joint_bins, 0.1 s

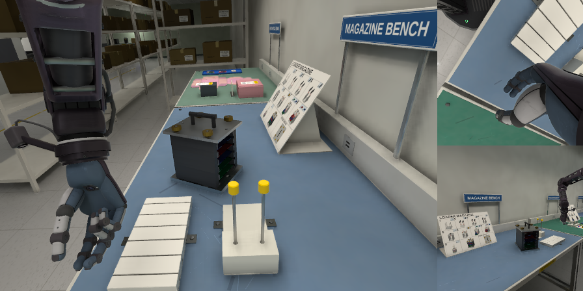R joints 66 65 -133 119 46 -72 38, 162 -353 175, -63 -64 -45, 44 19 -88, 30, tips 13 18 104, 20 61 106, 5 61 105, -8 34 55, -18 33 50. Torso joints 929. Base. Camera 149 -640 415, 61 66 -43, 71 -70 -6

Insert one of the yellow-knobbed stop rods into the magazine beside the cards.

130 142 143 127 132 142 117 96 128 128 128 128 128 128 128 128 128 128 128 128 128 128 128 128 128 128 128
